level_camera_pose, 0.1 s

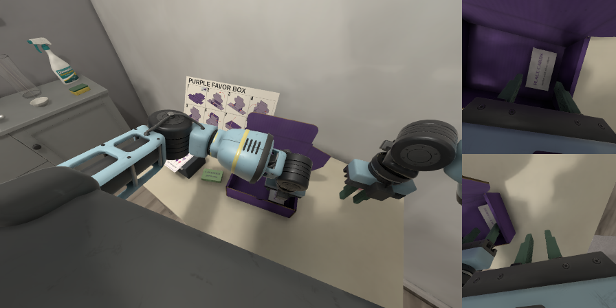R 333 404 185, -1 100 0, 94 1 -35, 25. L 173 507 255, 11 96 26, 93 -1 -36, 65. Base. Head 20 50. Camera 572, 0 77 64, 100 0 0
R583601296499600500594501465025 L543627314511596526593499464065 B500500500 E500500

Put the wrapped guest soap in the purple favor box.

L539615315512596524591500458068
